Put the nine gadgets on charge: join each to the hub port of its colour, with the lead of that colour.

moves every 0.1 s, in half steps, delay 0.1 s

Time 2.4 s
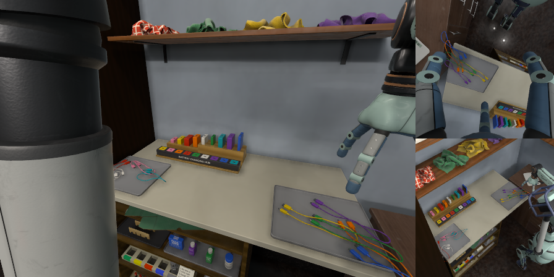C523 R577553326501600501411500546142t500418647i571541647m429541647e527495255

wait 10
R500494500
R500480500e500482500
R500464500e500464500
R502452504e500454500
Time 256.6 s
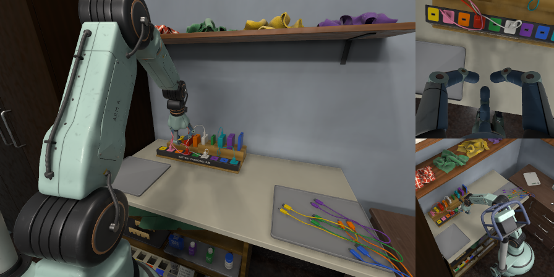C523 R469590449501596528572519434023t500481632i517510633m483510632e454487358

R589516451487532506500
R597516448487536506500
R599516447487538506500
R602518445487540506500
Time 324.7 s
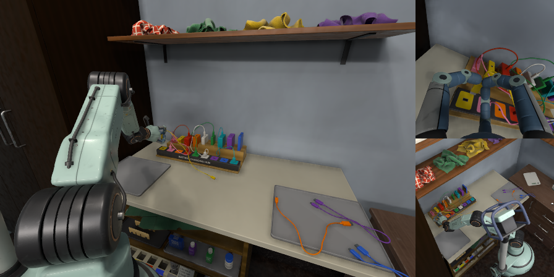C523 R434604507540533586590502457005t500485632i501502632m488508632e426525392

hold
R498506501
R498512501499500498500
R499522503495502496500
R499528505492502495500
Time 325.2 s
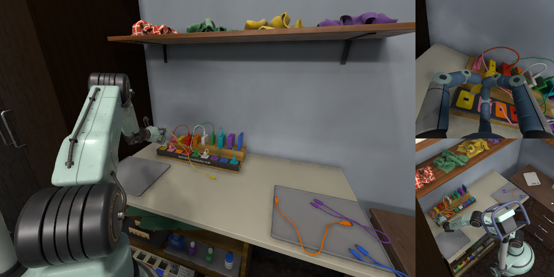C523 R434606507540534585590501457005t500485632i501502632m488508632e426526393

R499532505492502495500
R498530504492502495500
R498524501493502497500
R498516501496502498500
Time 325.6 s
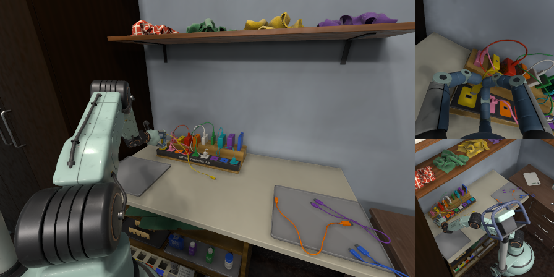C523 R434613508543537582590495456005t500485632i501502632m488508632e425531395

R498508501496500498500
hold
hold
hold
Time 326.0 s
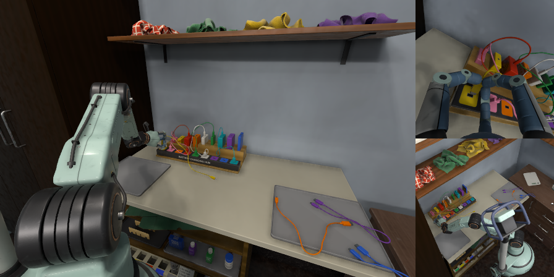C523 R434614509543538582589493456005t500485632i501502632m488508632e424533395

hold
R500502500
R497506499
R496508498
R497508499
R503510501
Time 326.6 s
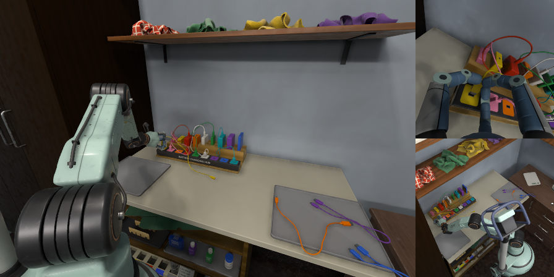C523 R433615508543538582589493456005t500485632i501502632m488508632e424533395

R504510502
R504508502
R503506501
R503506501
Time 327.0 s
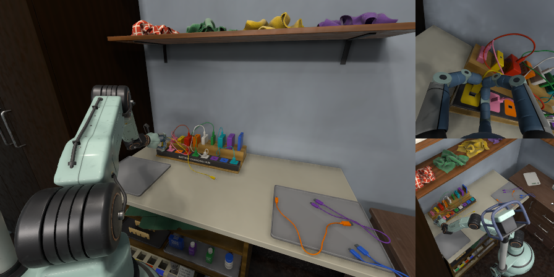C523 R434617509543538582589493456005t500485632i501502632m488508632e424535396

R503506501
R503506501
R503506501
R503506501
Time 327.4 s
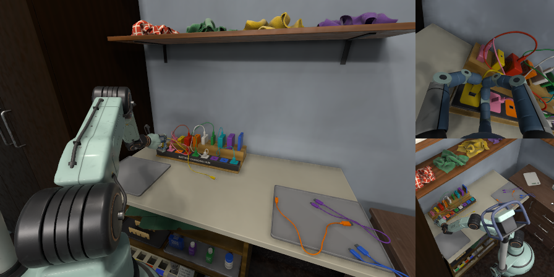C523 R434618509543538582589493456005t500485632i501502632m488508632e424536396

R503508501
R500500500
hold
hold
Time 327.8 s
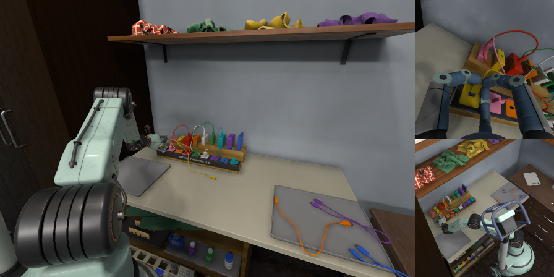C523 R435619509543538582589493456005t500485632i501502632m488508632e425536397

hold
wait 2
R499504498
R499508498
R497510490498500501500
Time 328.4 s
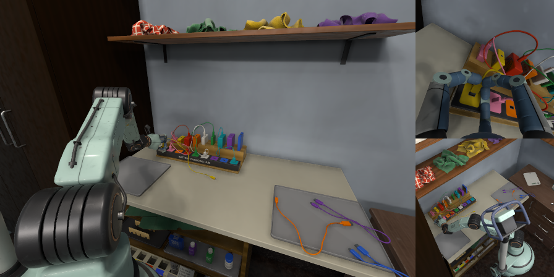C523 R435619509543538582589493456005t500485632i501502632m488508632e424536397

R495512484495500503500
R496514481490498506500
R496516481485496509500
R497518483483496510500t500504498i496497497m504496497
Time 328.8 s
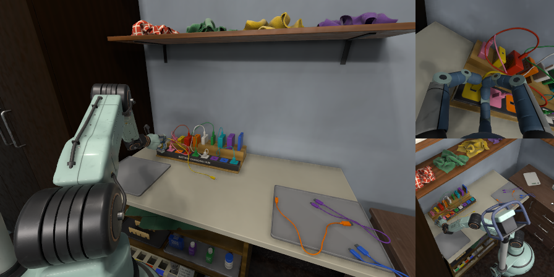C523 R433619506541543580590495457005t500485632i501502631m488508632e425534396

R499512491483496510500t500505498i496496497
R500514493484494512500i495495496m505496497
R499516494486494511500t500506497i495495495m506495496
R500516496490496506500t500507496i494495494
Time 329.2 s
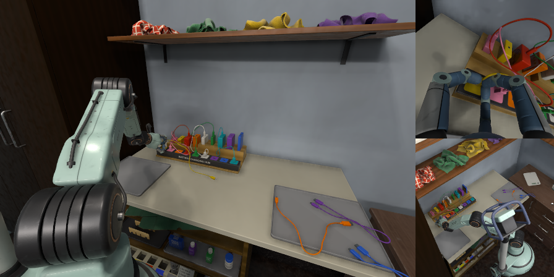C523 R433620505534554577592499460005t500485633i501502632m489508632e427529394

Rt500508496i493494493m507494495
hold
hold
R499520494t500510494i491493491m509493493
R499524494i490493491
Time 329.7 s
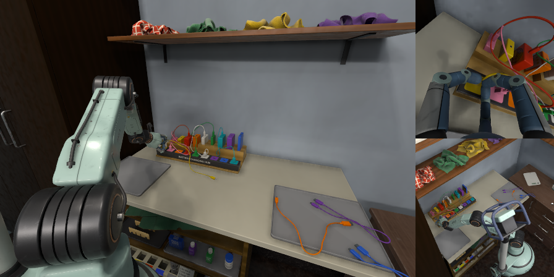C523 R433620505533557576592499461004t500485633i501502632m490508632e428528394

R499530494t500511494i489492490m510492492
R499534494t500511493i489492489
R499502503500500500500t500512493m510491491
Ri488491488m511491491
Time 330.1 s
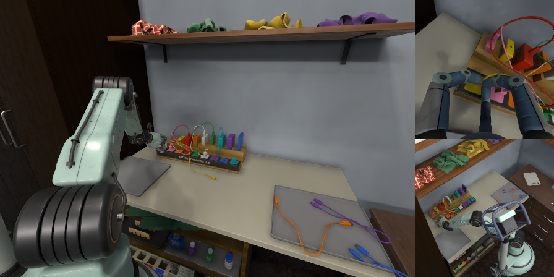C523 R433620505533556576592500461004t500485632i501502632m491508631e428528394

Rt500513492i487491487m512491490
Ri486490486m512490489
hold
Rt500514491i485489484m513489488
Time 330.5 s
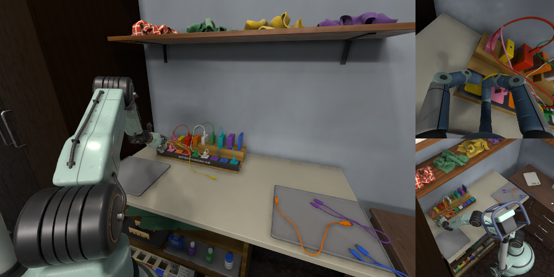C523 R433620505533556576592500461004t500486633i501503632m491509631e428528394

Ri486489485
Rt500509494i494494491m508492493
Rt500501498i507501498m499497499
Rt500497500i514506500m494500501
Rt500496500i515507501
Rt500496501i514507502m493501502
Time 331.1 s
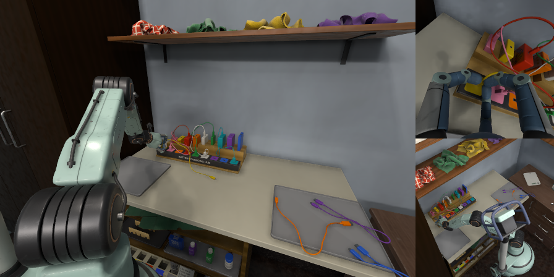C523 R433620505533556576592500461010t500485632i508505631m490509631e428528394

Ri508504502m495500502
Rt500497501m498500501
R500500500
R498498497
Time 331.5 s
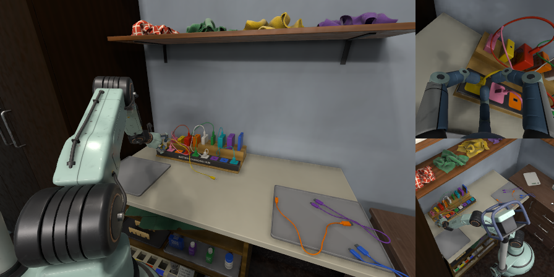C523 R433620505533556576592500461022t500482632i518510633m484509633e428528394

R498492492i500500501
R494486487t500500501
R490480480t500501500i498499500
R489476474t500502500i497498499
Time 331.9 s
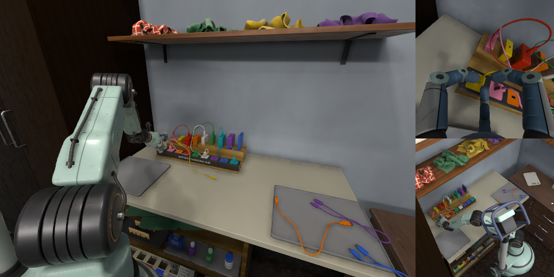C523 R432618503532556576592500461023t500481633i518510633m484509633e428526393

R490474476
R493482481
R494488487
R496494493
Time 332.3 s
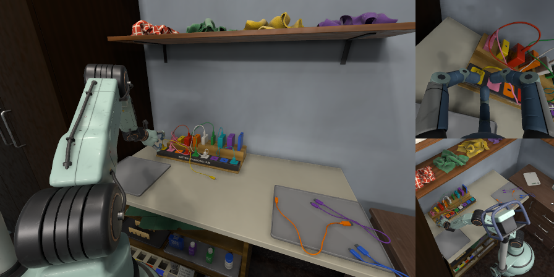C523 R430613498532556576592500461020t500482633i515509633m484509633e427520390

R499498498
hold
hold
R498494492t500498500i502501500m499501500
R495488484497498499500
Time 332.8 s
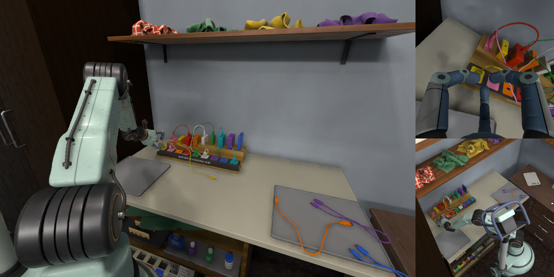C523 R430613497533556576592500461020t500482633i515509633m484509633e427519389

R499482475496494500500
R506478468495492503500
R520478460492488507500
R533482454489484509500
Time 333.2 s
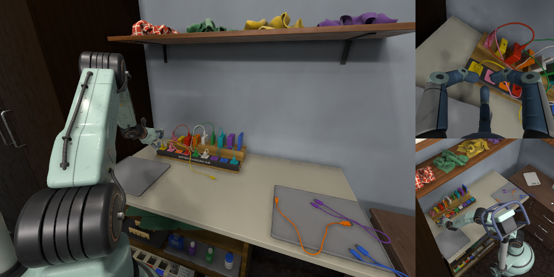C523 R430608491528559576594500466023t500480633i517510633m483510633e428512385

R551486446484482512500
R568490442479480512500
R584498442473480514500
R595506445472480515500
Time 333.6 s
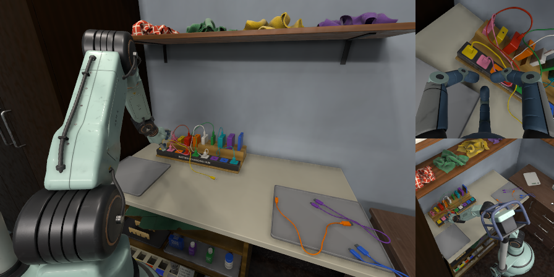C523 R442606479512570571598504479023t500480633i517510633m483510633e439501377

R596510449472480515500
R596512449471482513500
R594514448470482511500
R596514446466482509500
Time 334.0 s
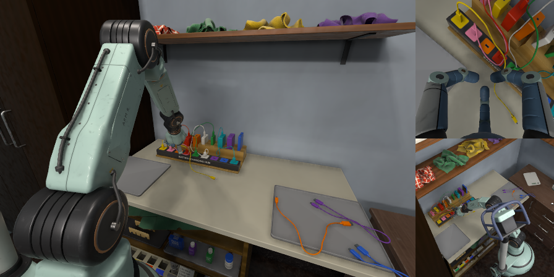C523 R462608468495584554599511492023t500480633i517510633m483510633e454496372

R596512449463484504500
R592514451458488497500
R587518454459492490500
R580524459460494484500
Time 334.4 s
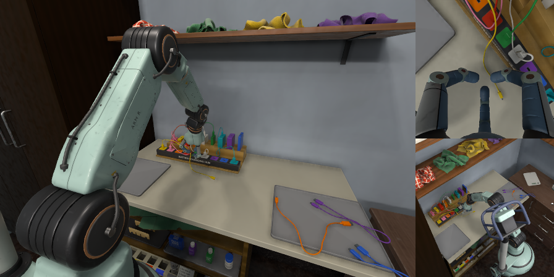C523 R483612455489596528599511500023t500480633i517510633m483510633e465500372

R568528466465498484500
R558532472471502487500
R543530479480504491500
R532528483488504496500
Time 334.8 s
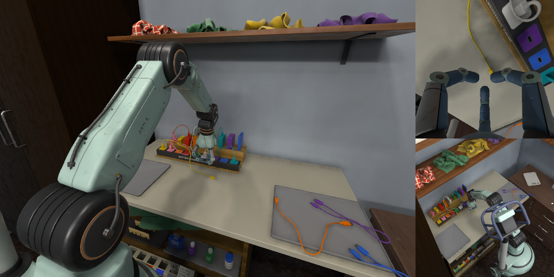C523 R498618447499600504600501499023t500480633i517510633m483510633e470507377

R522522489
R514516492497502499500
R507510496
hold
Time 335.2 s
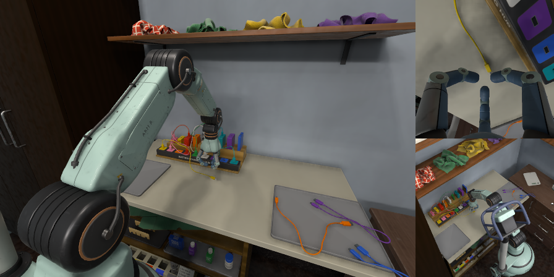C523 R502622444500600500600500496023t500480633i517510633m483510633e473511379

hold
R498516501500504500500
R497534502500508500500
R495552503500512500500
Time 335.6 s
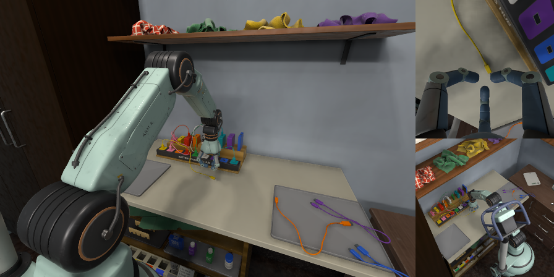C523 R502625445500600500600500494023t500480633i517510633m483510633e474512380

R494562501502512499500
R497554502502510499500
R498540501
R497526499
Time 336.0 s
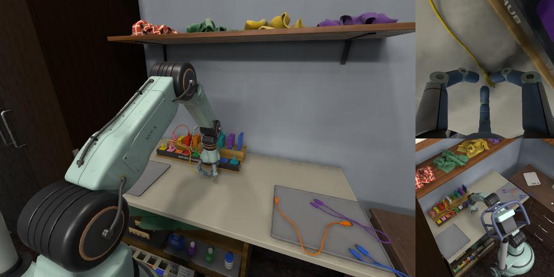C523 R501637445500600500599500486023t500480633i517510633m483510633e475518384

R498514501
R500506500
hold
hold
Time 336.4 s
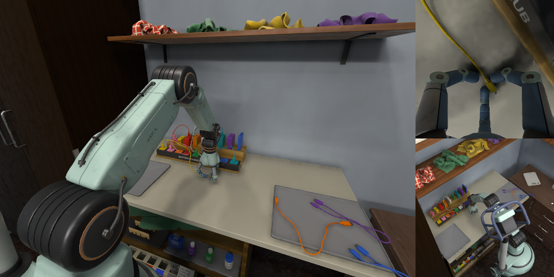C523 R501639445500600500599500486023t500480633i517510633m483510633e475520385

hold
R500502500
R500504500
R500506500
R500500500m499500500
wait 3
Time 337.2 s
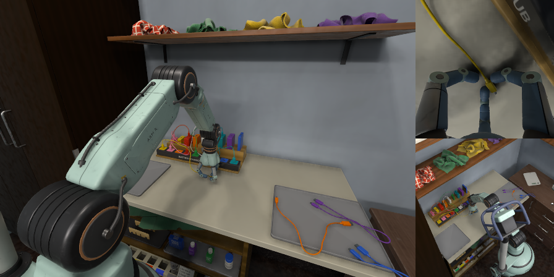C523 R501640445500600500599500487023t500480633i517510632m483510633e475520385

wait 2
Rt500505500i496498500m505498500
hold
Rt500505500i496498500
Rt500504500i499500500
Rt500504500i500501500m500500499
